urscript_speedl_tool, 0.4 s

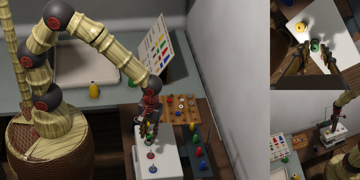R 61 1244 1054, -1 100 0, 90 1 -44, 32. Base. Camera 1521, 0 69 73, 100 0 0

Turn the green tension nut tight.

speedl(in_tool([0.001, -0.001, -0.001, 0.01, 0.01, -2.09]), a=5)
rq_move(192)
set_base([0.000, 0.000, 0.000])
